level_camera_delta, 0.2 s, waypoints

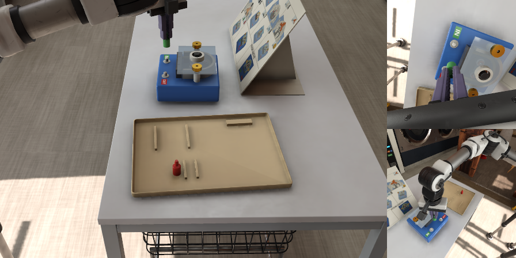R -75 580 1114, -1 100 -1, 85 1 52, 7. Base. Camera 750, 0 64 77, 100 0 0

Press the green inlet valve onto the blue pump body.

R497525528501495499493 B500500500
